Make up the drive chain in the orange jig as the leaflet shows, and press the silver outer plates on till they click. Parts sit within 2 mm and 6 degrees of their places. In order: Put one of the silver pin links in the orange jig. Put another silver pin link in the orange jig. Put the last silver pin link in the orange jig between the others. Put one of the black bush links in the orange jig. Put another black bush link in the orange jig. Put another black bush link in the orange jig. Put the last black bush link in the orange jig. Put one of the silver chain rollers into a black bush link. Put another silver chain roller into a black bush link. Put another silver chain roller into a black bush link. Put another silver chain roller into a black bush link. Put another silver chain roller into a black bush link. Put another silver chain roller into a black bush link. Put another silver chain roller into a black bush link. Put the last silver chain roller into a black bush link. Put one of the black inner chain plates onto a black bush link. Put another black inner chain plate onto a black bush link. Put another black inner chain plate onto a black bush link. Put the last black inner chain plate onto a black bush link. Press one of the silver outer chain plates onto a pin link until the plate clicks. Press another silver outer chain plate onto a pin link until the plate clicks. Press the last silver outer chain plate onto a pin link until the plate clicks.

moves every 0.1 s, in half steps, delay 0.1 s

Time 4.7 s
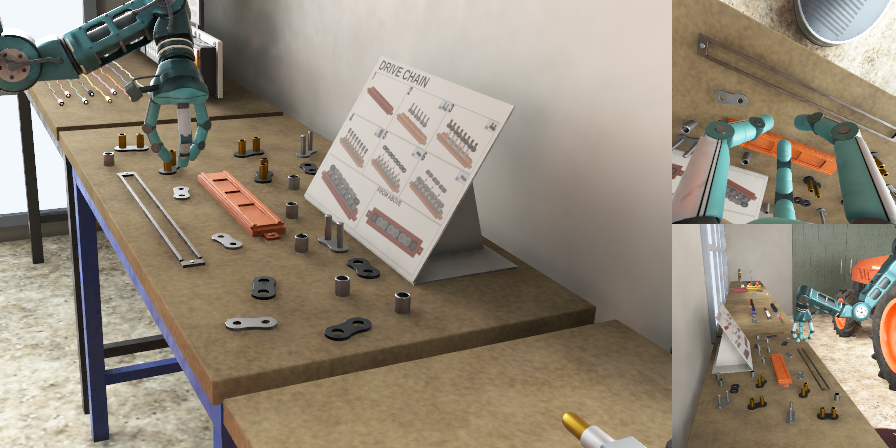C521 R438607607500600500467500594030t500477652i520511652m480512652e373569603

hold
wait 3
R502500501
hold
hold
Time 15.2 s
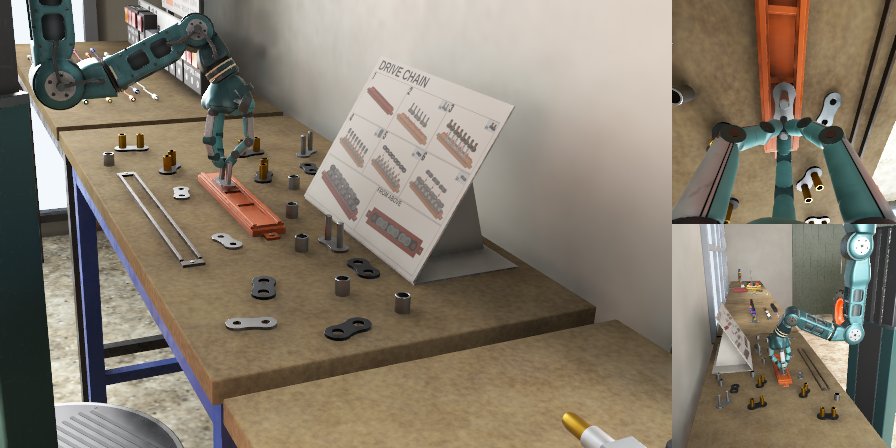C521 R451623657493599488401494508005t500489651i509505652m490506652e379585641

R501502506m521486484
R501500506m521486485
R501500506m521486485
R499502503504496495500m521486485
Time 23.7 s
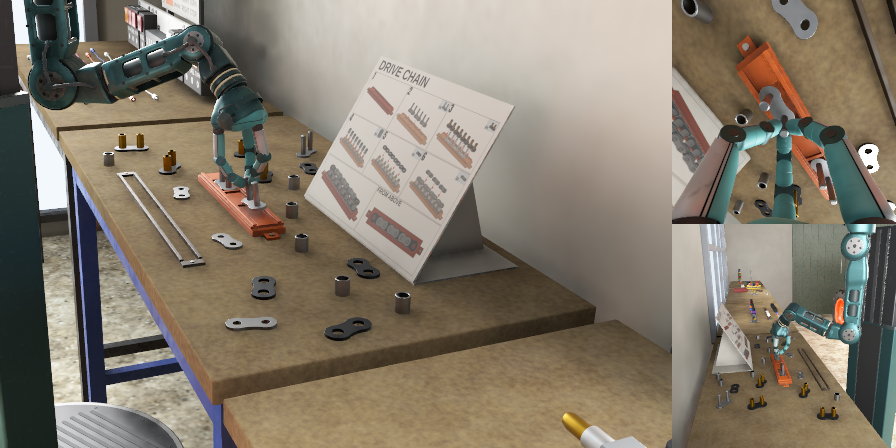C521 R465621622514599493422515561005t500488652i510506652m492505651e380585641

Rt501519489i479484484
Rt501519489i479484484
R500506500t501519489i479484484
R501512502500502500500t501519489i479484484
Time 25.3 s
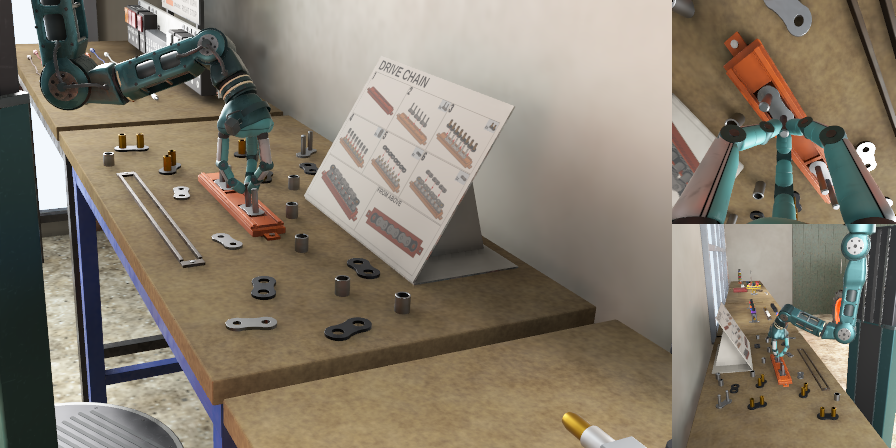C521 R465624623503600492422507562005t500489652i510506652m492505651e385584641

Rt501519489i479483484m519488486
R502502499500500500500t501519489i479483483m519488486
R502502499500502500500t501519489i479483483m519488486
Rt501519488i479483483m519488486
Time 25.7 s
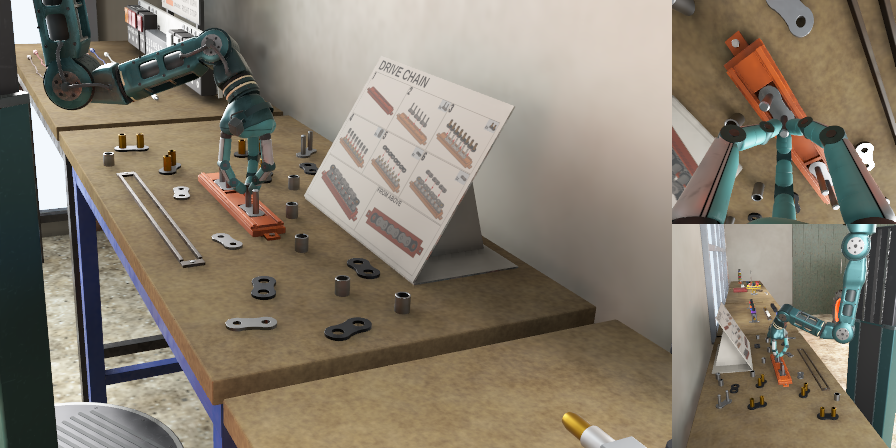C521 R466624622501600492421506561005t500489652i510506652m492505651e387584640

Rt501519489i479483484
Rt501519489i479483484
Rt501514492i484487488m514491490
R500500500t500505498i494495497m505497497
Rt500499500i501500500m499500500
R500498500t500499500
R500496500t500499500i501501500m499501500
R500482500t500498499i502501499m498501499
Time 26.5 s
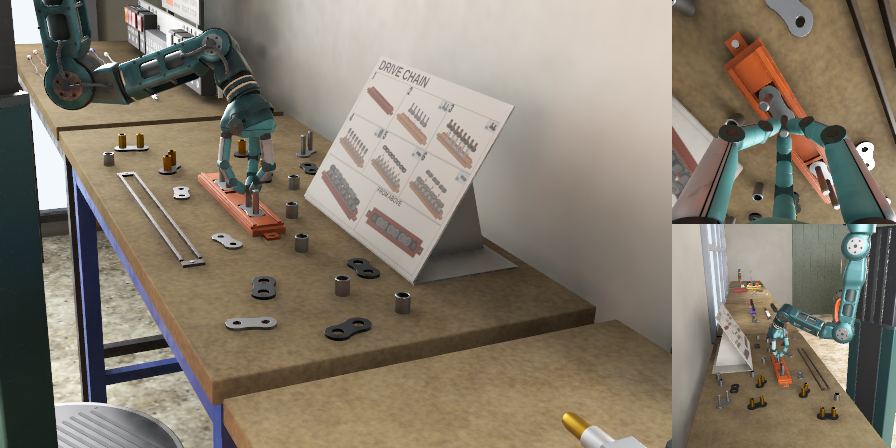C521 R466624622501600492421506561009t500486652i511507652m491505652e387584640

R504466502501502497500t500495499i505503499m494504499
R515458517504516488500t500490499i508505500m491505500
R527462532510530478500t500493501m492505501
R540474548518546468500t500496501
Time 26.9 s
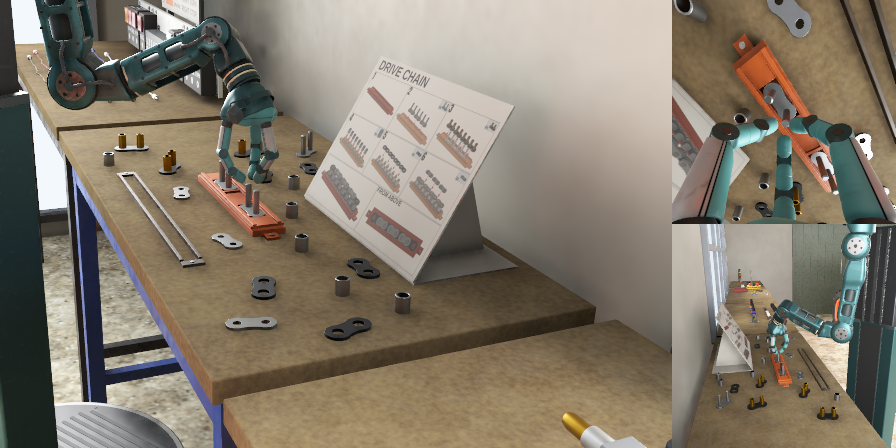C521 R467618624505600493424508565020t500481652i516509652m486508651e389584641

R547484560523558462500
R550490565527562464500
R550494568531562467500
R547498567536562468500
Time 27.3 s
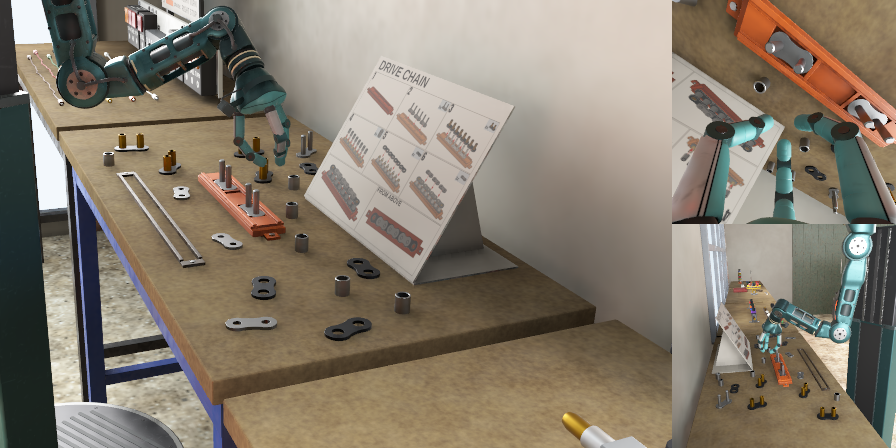C521 R477614636529596502459511590029t500477653i520512652m481511652e392584643

R544500567541562472500
R542500568543562478500
R541500569545562481500
R538500568548562486500
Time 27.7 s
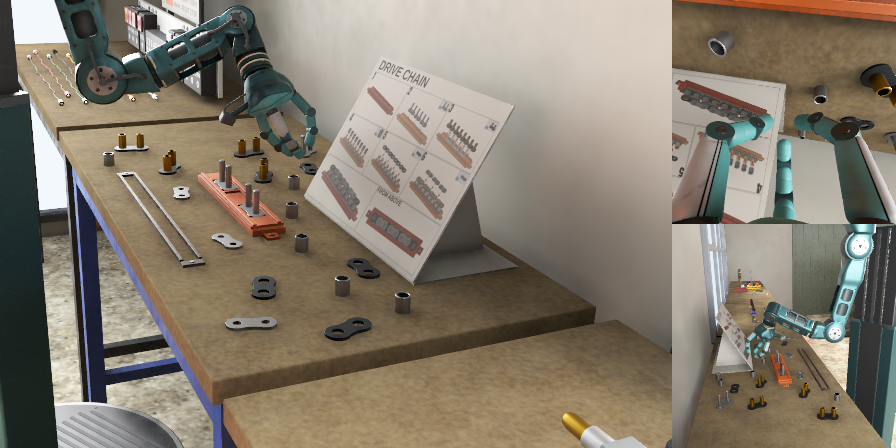C521 R488613652551585509505487599030t500477653i520512652m481511652e399582646

R532500567550560490500
R528502567551560494500
R525502567553560498500
R522502566554558504500
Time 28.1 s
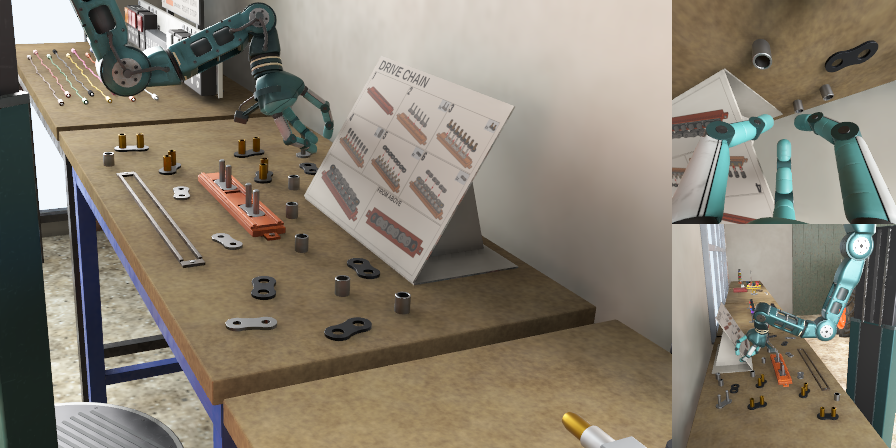C521 R495613667563577512544452576030t500477653i520512652m481511652e407579651

R517502565552558508500
R514502564551558513500
R510504565550560516500
R505504561548560520500
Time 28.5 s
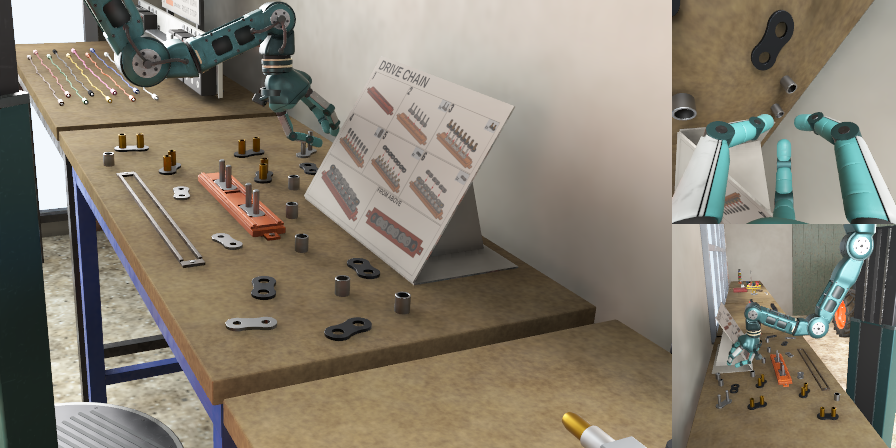C521 R499614681564576512571435527030t500477653i520512652m481511652e415575655

R499504559544560525500
R497502559541562528500
R491504557538562531500
R488504557535562533500
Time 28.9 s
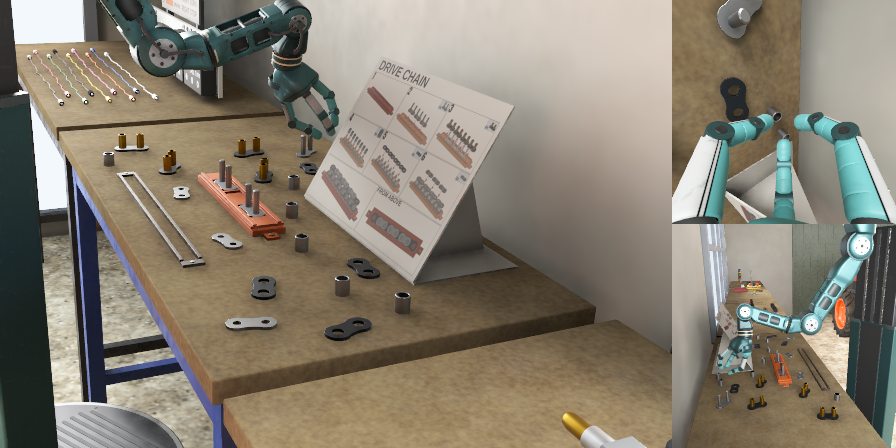C521 R499615695556583510581449470030t500477653i520512652m481511652e422571659

R485504554528564534500
R482504551523564537500
R479506549518564540500
R476506548514564541500
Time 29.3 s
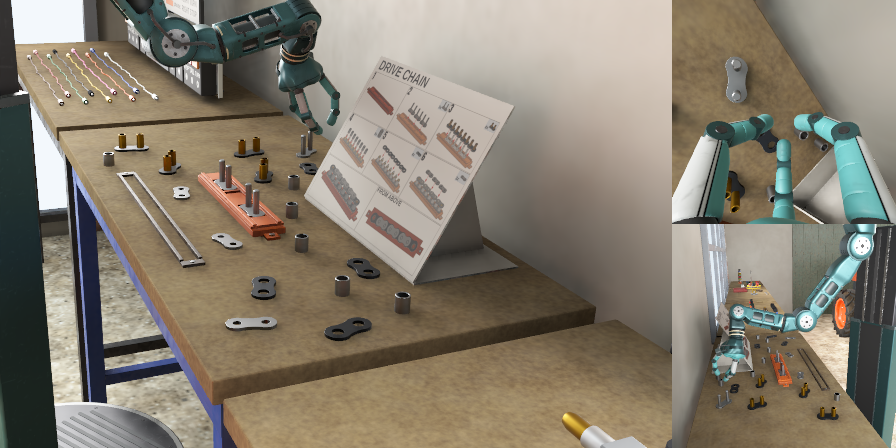C521 R495616707536593506564480426030t500477653i520512652m481511652e426567663

R475506546508562540500
R477506538503554536500
R479508530499542529500
R486514518498526520500
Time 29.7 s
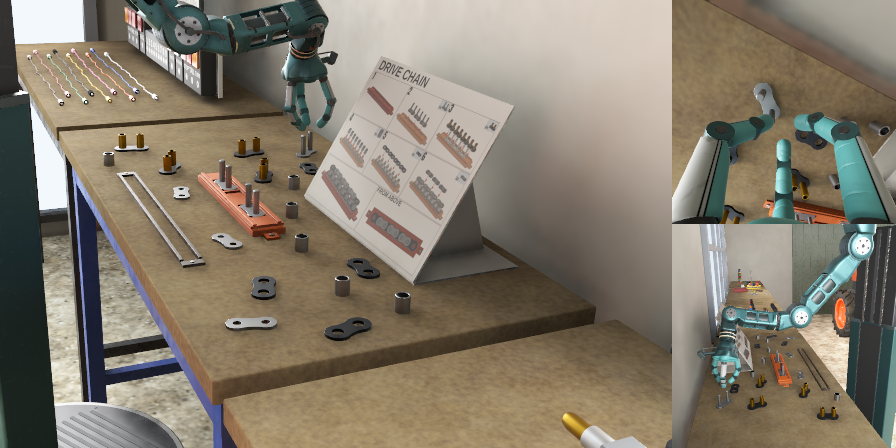C521 R489618717509600502527499404030t500477653i520512652m481511652e431562668

R494516509499514510500
R497512502
hold
hold
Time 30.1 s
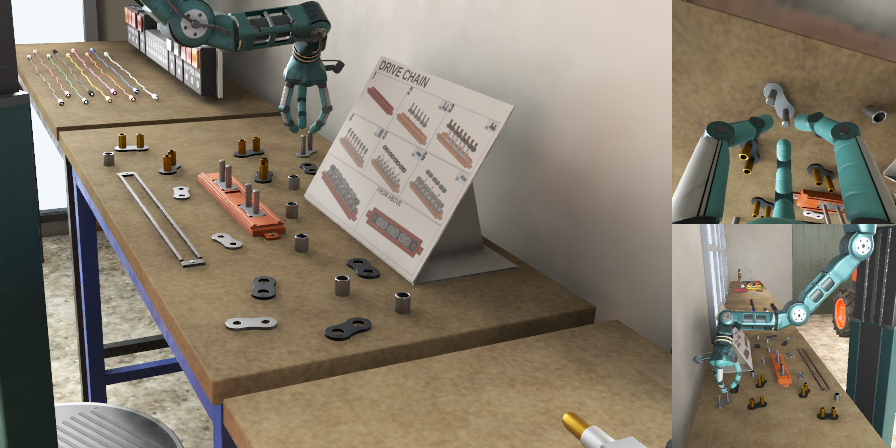C521 R487621719500600500514500401030t500477653i520512652m481511652e432560670

hold
R501516497t500503500i498499500m501499500
R501530497t500505500i496498500m503498500
R501528497t500505500
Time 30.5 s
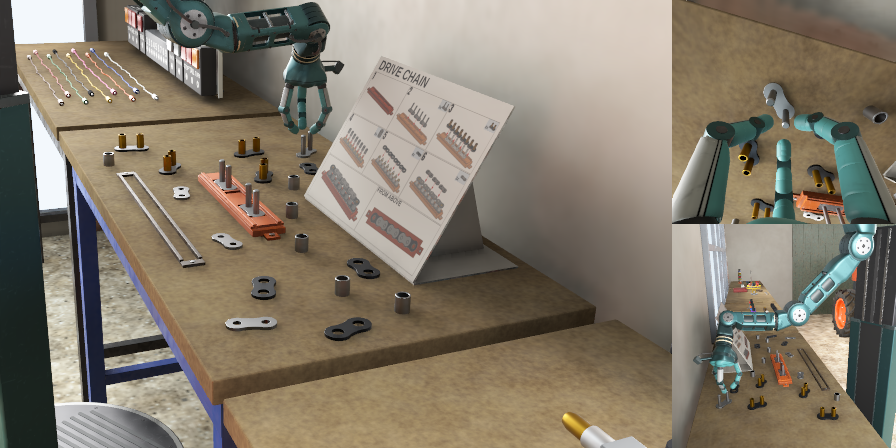C521 R487622719500600500514500401029t500477653i520511652m481511652e432560670

R500520500t500505500i496498500m503498500
R500512500t500505500i496498500m503498500
Rt500505500i496498500m503498500
Rt500505500i496498500m504498500
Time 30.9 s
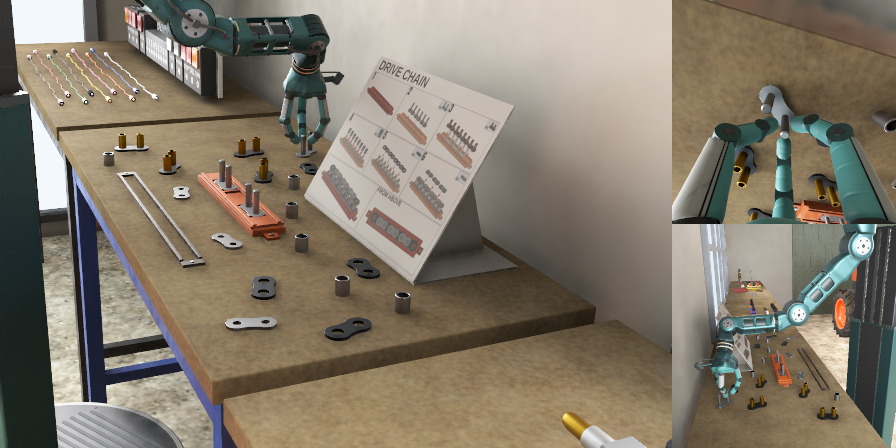C521 R487627719500600500514500401018t500484653i515509652m484509652e432560670

Rt500505500i496498500m504498500
Rt500505500i496498500m504498500
Rt500501500i496497500m504498500
Rt500502499i498499499m501500500
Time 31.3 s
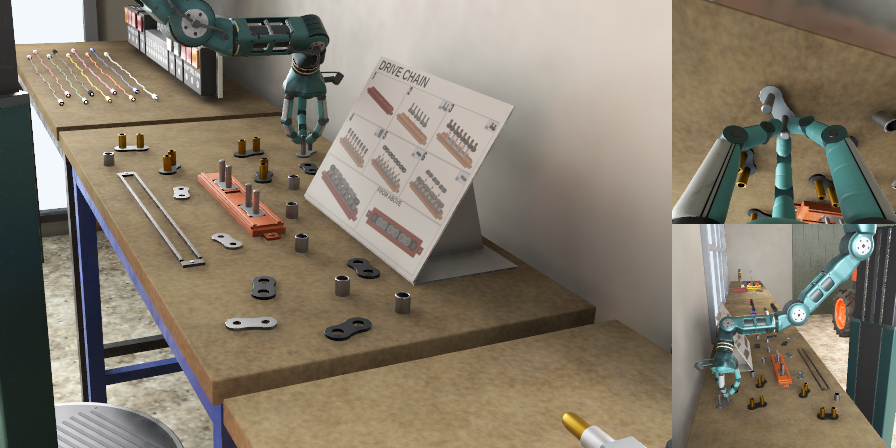C521 R487627719500600500514500401009t500489653i512507653m488507652e432560670

Rt500509495i490494493m509495494
Rt500516491i482489487m518490488
R500498500t500520488i476486483m523487483
R500488500m522487484
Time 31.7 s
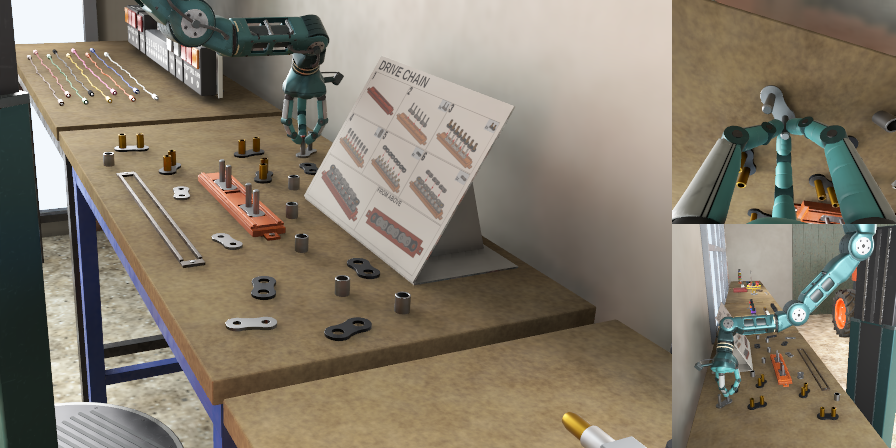C521 R487627719500600500514500401006t500491652i510506652m490506652e432560670

R500478500i477487484
R500468500
R500460500
R500472500
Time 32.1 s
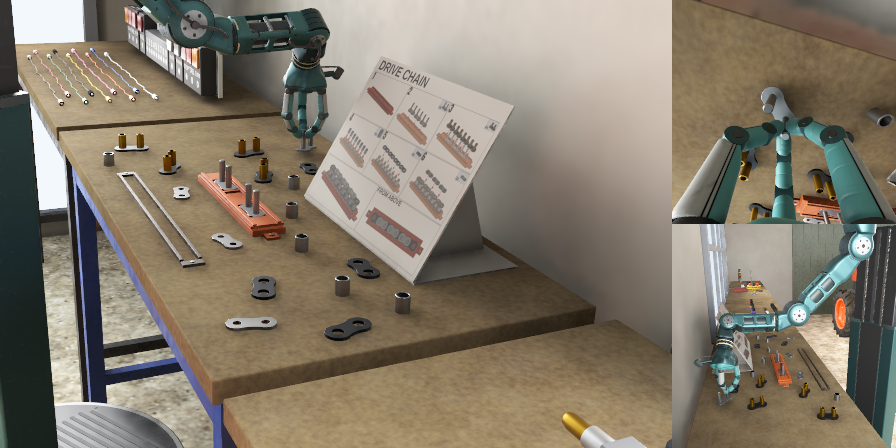C521 R487623719500600500514500401005t500491652i510506652m490506651e432560669

hold
hold
R509494492503488493500
R521488480505474485500
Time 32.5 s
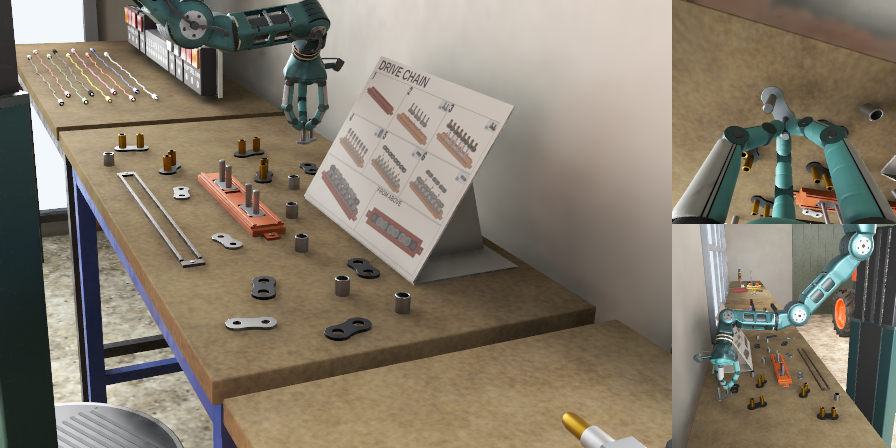C521 R487620719500600500514500401005t500491652i510506652m490506651e432561669

R530488469504462476500
R537488461504452469500
R541490456502442466500
R544490454497436462500
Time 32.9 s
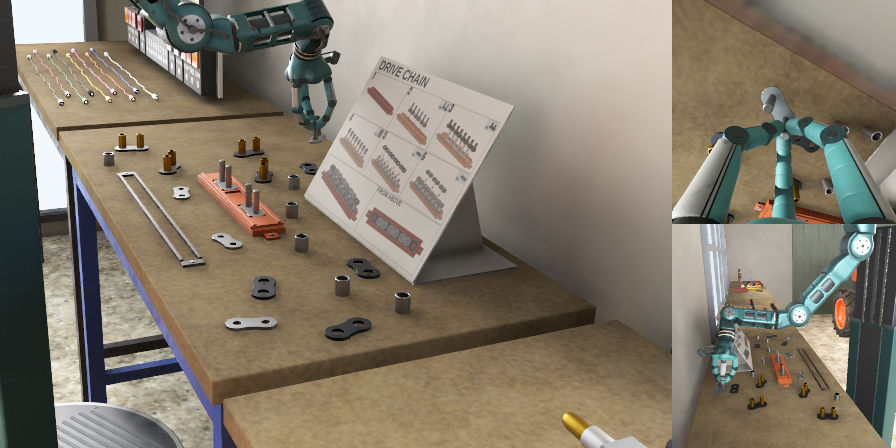C521 R494617713516599506541499409005t500491652i510506652m490506651e432562665

R543492452492432460500
R539492452487430464500
R531492455481430465500
R527492457478432464500
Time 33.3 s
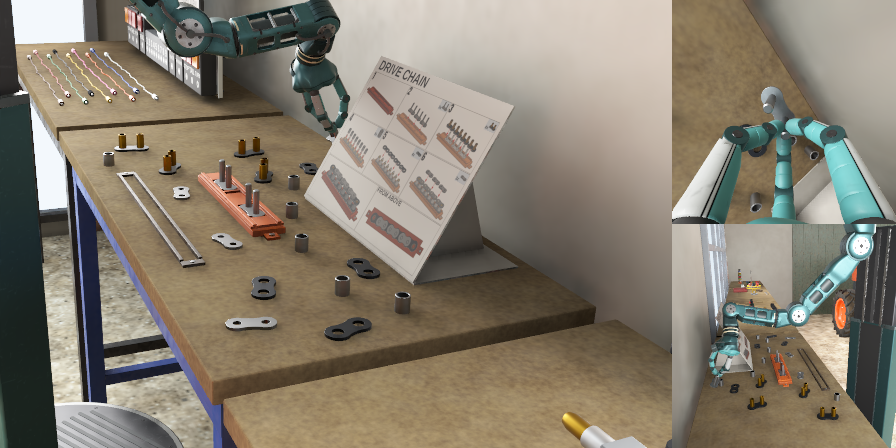C521 R503615703538591515577478440005t500491652i510506652m490506651e433563661

R521492458473432468500
R514492458468434468500
R507492458463434471500
R501494460461434475500
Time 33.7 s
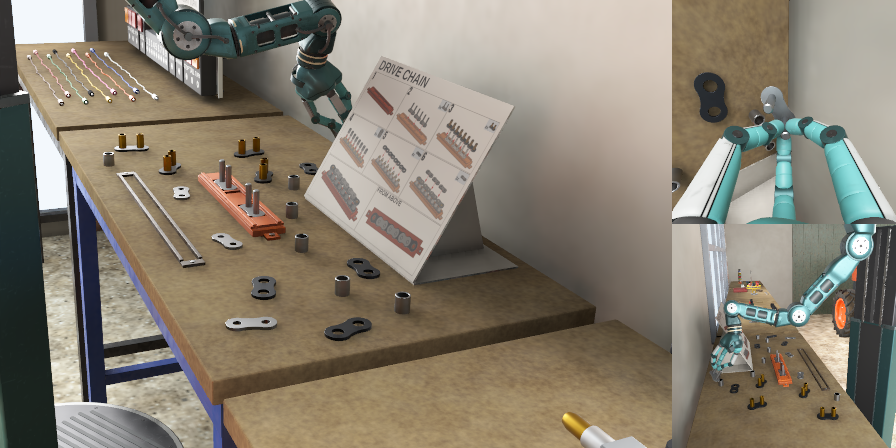C521 R509614693551583521586450491005t500491652i510506652m490506651e432564658

R495492461460434480500
R486494459456434483500
R481494458455436485500
R472494456454436491500
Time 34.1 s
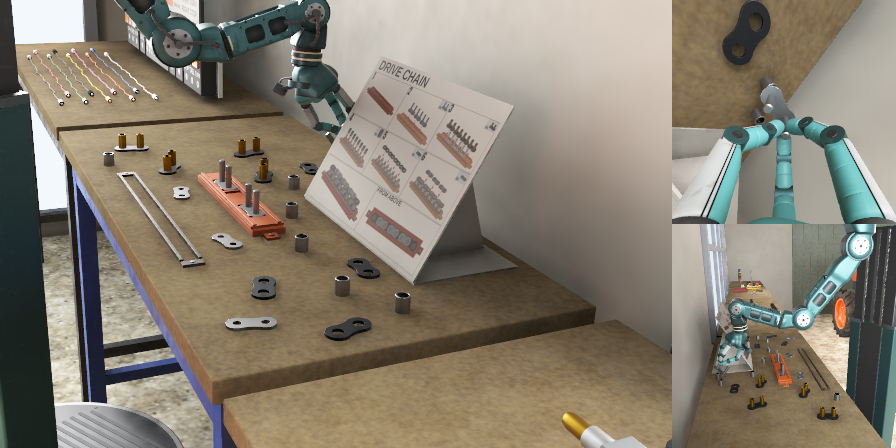C521 R508612684554581522567443547005t500491652i510506652m490506651e428568658

R465492456455434495500
R460494454454434498500
R453494451454434503500
R448496450456434509500
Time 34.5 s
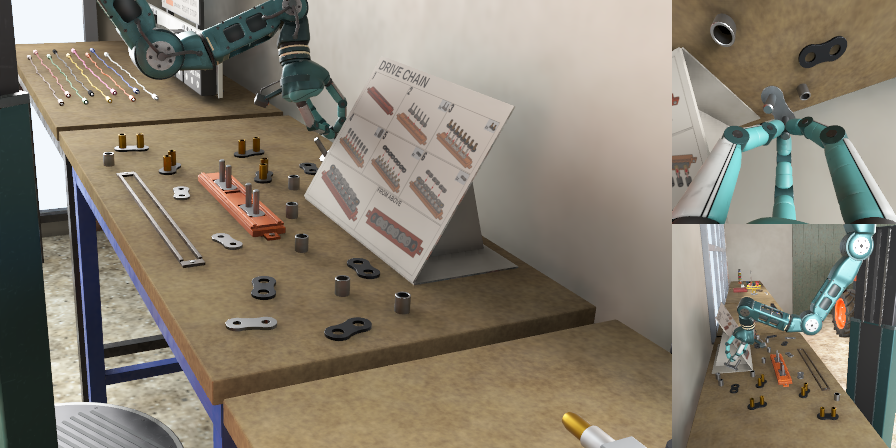C521 R501611674547586519530464588005t500491652i510506652m490506651e419573656

R442496449458432512500
R437496445458432517500
R432496444462434522500
R426496442464434525500
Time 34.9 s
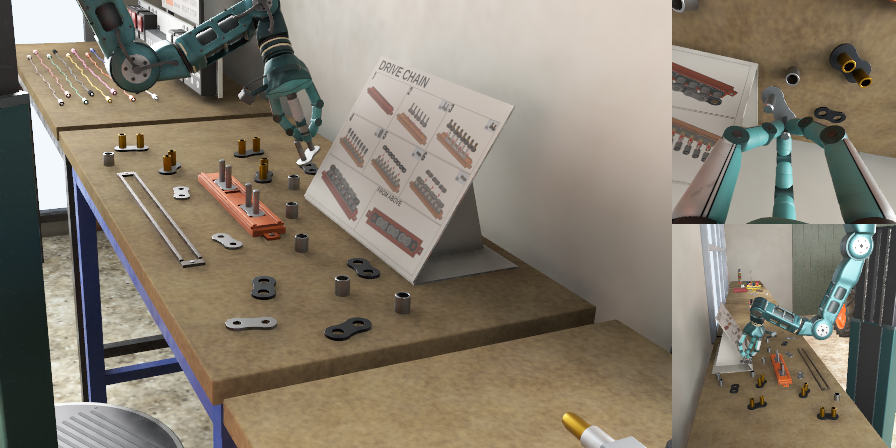C521 R488610662531594511482495598005t500491652i510506652m490506651e409579652

R422498440467432530500
R420500437472434534500
R419500435476436536500
R425506441478444537500
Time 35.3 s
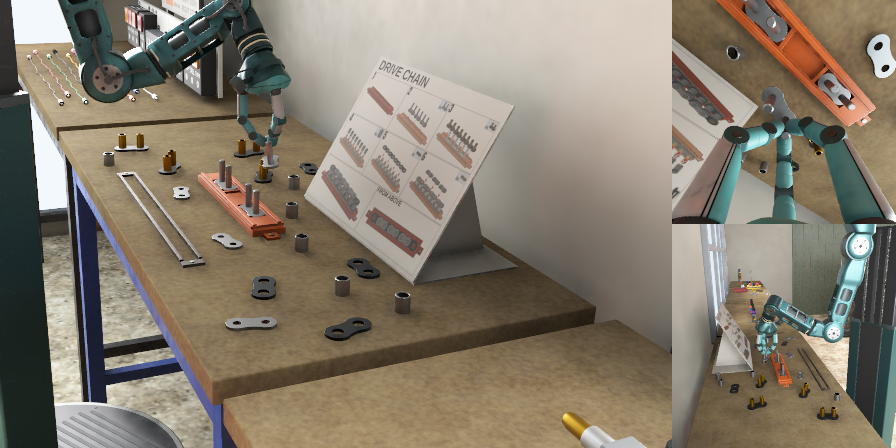C521 R470610649508600497437507577005t500491652i510506652m490506651e398582646

R451530462487464525500
R480550487495484510500
R494548499
R500536500
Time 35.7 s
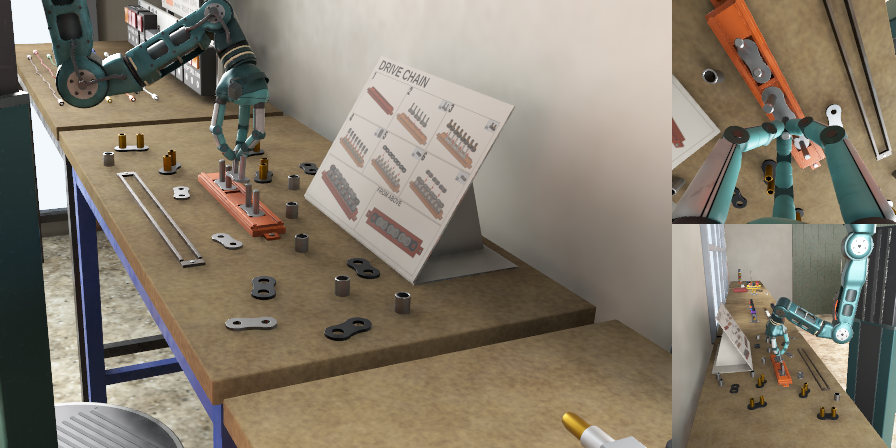C521 R459616640492599487417501555005t500491652i510506652m490506651e389584643

R500520500
hold
hold
hold
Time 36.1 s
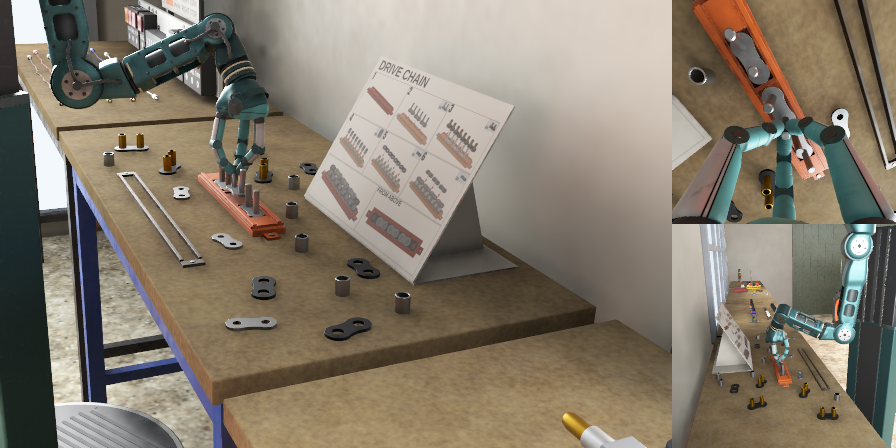C521 R459621640492599486417501555005t500491652i510506652m490506651e388584643

R502506499
R502512499497500499500
R502512499
R500508500
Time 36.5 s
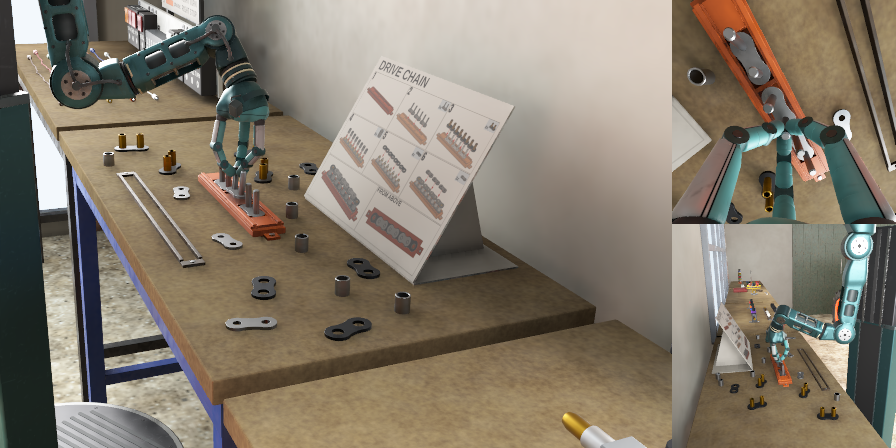C521 R459622639492599486417501555005t500491652i510506652m490506651e387584643

R501504502
R501502506
R503500508
R503500505
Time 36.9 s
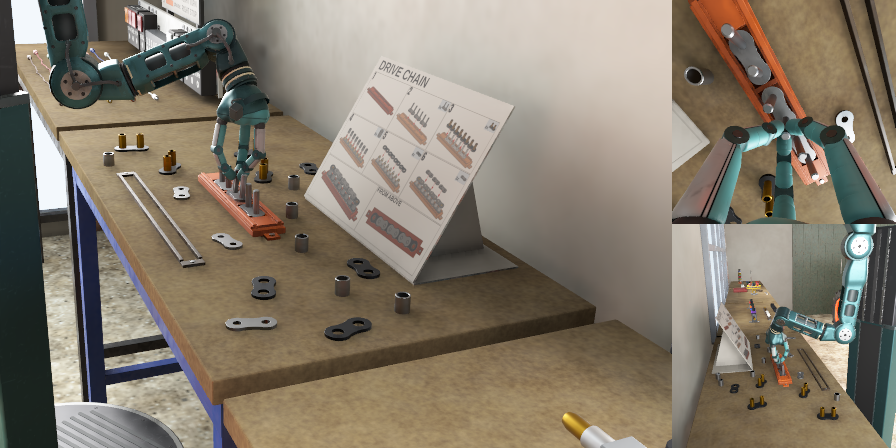C521 R459624640492599485417502555005t500491652i510506652m490506651e387584643

R500500500505498497500
R496502498511496491500
R495502496511502488500
R495502496510508489500
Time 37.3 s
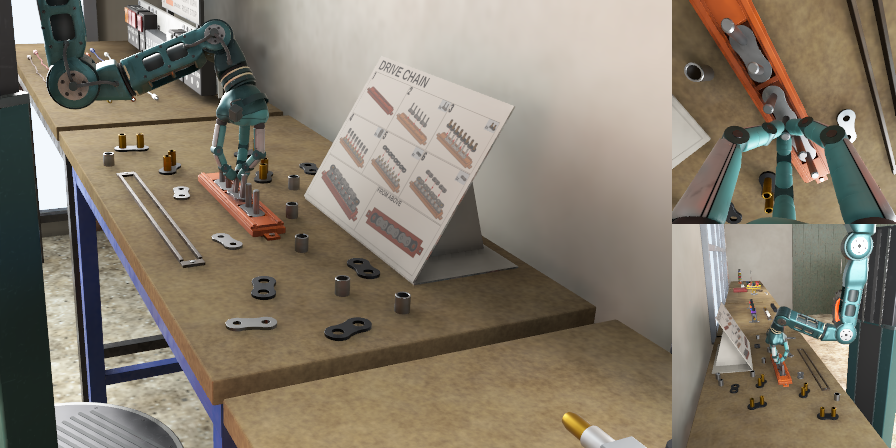C521 R459624640495599489416502554005t500491652i510506652m490506651e385584642

R496502498507502493500
R496502498502494496500
R499502498501496497500
R498502497500502500500
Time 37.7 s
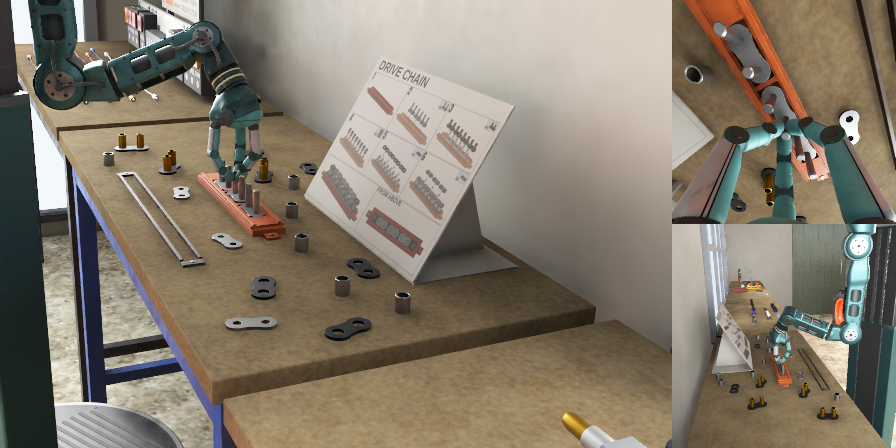C521 R459624639501600494417504555005t500491652i510506652m490506651e381585641

hold
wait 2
Rt500509495i488493493m511494493
R500500500t500500501i499500500m501500500
R500498500t500499500i501500500m499500500
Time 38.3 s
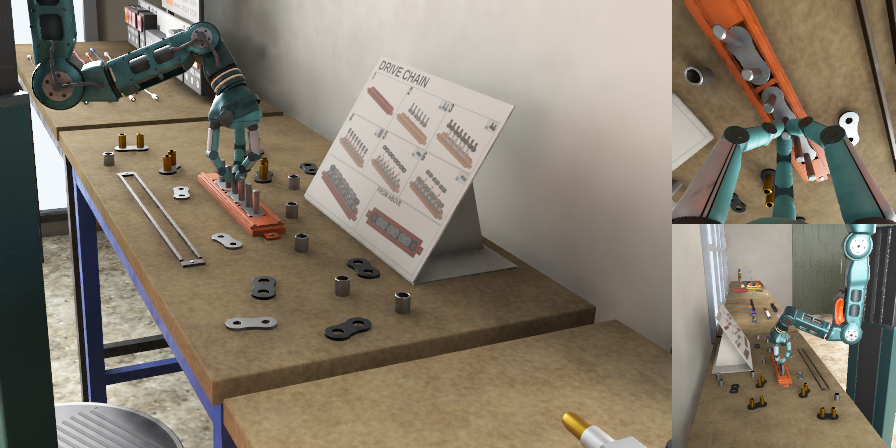C521 R458624639501600494417504556005t500491652i510506652m490506651e380585641

R501496502t500499500i501501500m499501500
R501484502t500498499i501501499m499501499
R497468502t500498499i502501499m498501499
R486462516500492500500t500490499i508504499m492504500
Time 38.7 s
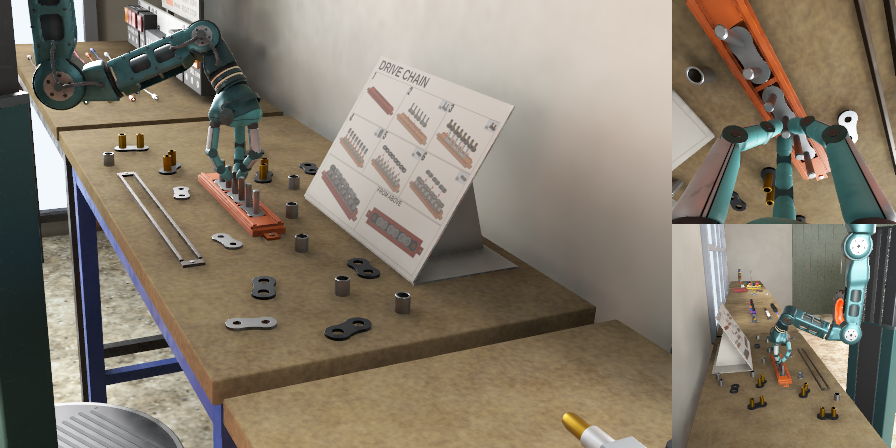C521 R458623639501600494417504556010t500489653i512507652m488507652e381585641

R472466531501482502500t500487500i510506500m490506501
R457478548501472502500i508504501
R445488560501466502500m496502501
R443494564502464503500
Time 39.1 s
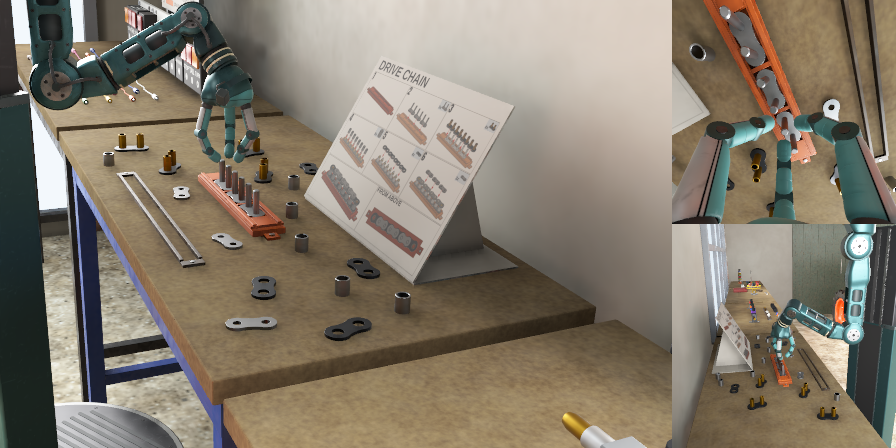C521 R453616645501600494411504545031t500477652i521512652m479512652e378585640

R444498565502466503500
R444500565502466503500
R443502564502464503500
R443504564504464502500
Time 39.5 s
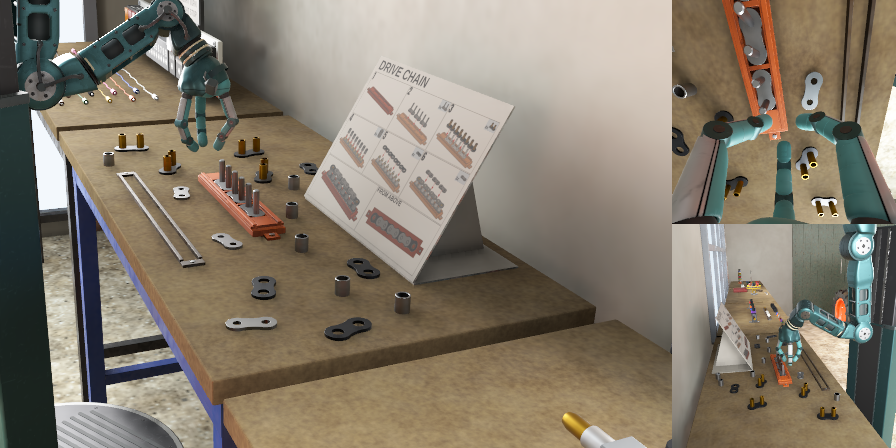C521 R440615660501600495402502520034t500475652i522513652m478513652e370584635

R444504565504466502500
R444502565501466502500
R443504564501464502500
R444506565504464502500
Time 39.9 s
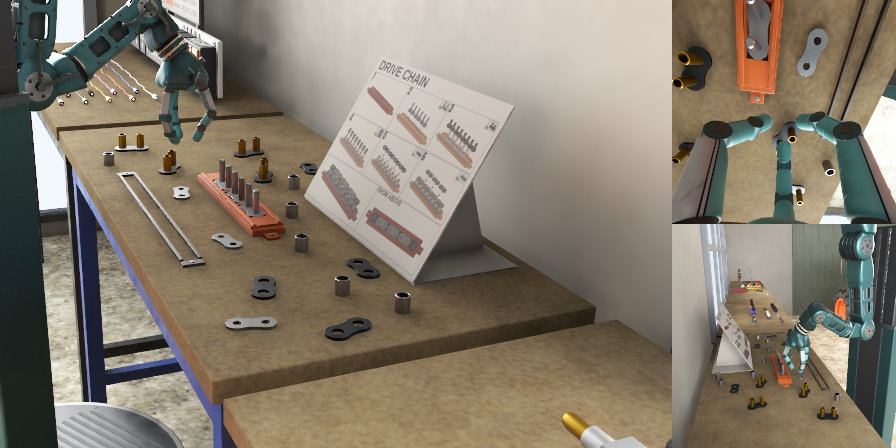C521 R428616674501600496400501493034t500475652i522513652m478513652e369583629

R444506565504466502500
R444506565502466503500
R444506565502464503500
R444506565502464503500
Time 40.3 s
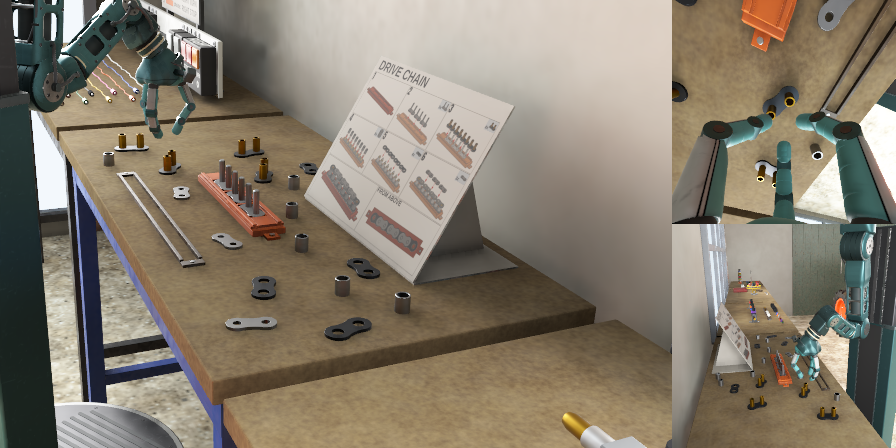C521 R415617688501600497406500467034t500475652i522513652m478513652e374583627

R444508565502464503500
R444508565503464501500
R443508564503466501500
R445510563502466503500
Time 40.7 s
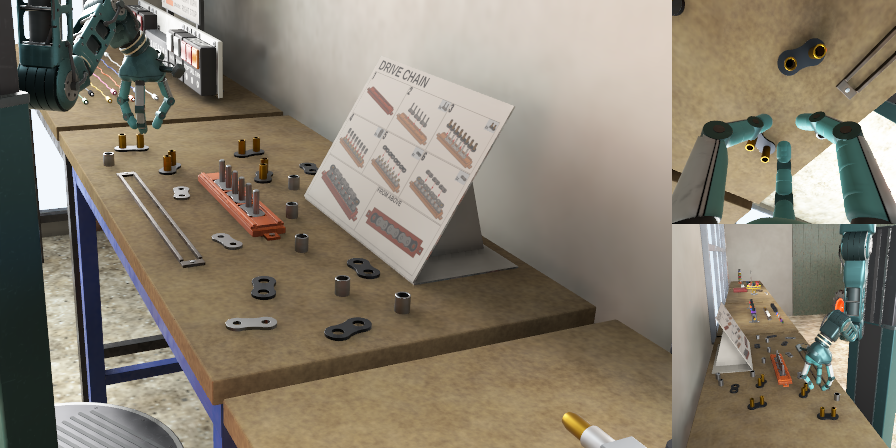C521 R403618702501600498418500442034t500475652i522513652m478513652e378584632

R447510562502466503500
R453510553503472501500
R463512542503478501500
R478518525501486502500
